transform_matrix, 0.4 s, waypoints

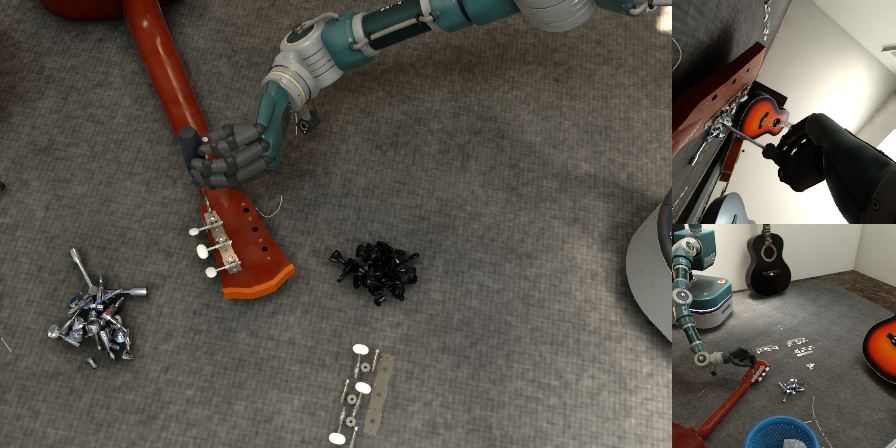R 587 -561 146, 97 -24 -9, 25 95 19, 19, tips 4 28 123, 21 61 125, 4 63 126, -12 64 123, -26 60 109. Camera 823 -87 1004, -34 -33 -88, -80 60 8
matrix: -0.038 0.252 0.967 0.587 0.203 0.950 -0.239 -0.561 -0.979 0.187 -0.087 0.146; gripper: 0.019; thumb: 0.004 0.028 0.123; index: 0.021 0.061 0.125; middle: 0.004 0.063 0.126; ring: -0.012 0.064 0.123; little: -0.026 0.060 0.109

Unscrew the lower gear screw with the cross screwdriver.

matrix: -0.038 0.320 0.947 0.587 0.200 0.931 -0.306 -0.564 -0.979 0.178 -0.100 0.152; gripper: 0.003; thumb: 0.010 0.051 0.117; index: 0.021 0.051 0.122; middle: 0.005 0.057 0.124; ring: -0.012 0.060 0.122; little: -0.025 0.059 0.109
